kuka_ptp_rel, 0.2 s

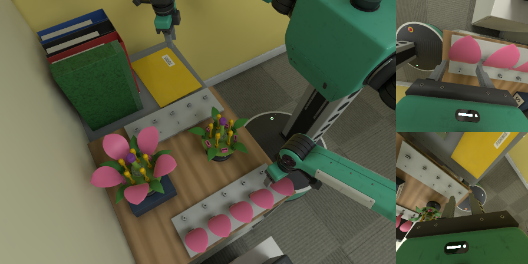R joints 106 63 -91 108 -74 102 86, 517 -340 1087, -8 4 -100, -63 -77 2, 34. L joints 103 54 -116 130 -95 73 -15, 431 228 899, 0 0 -100, 100 0 0, 73. Torso joints 609. Base. Camera 799 349 1716, -24 -43 -87, -87 50 -1

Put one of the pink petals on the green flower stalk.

L: PTP_REL {A1 -0.12, A2 1.49, A3 -0.30, A4 -0.10, A5 -0.36, A6 0.06, A7 -1.73}
L: GRIP(72.1)
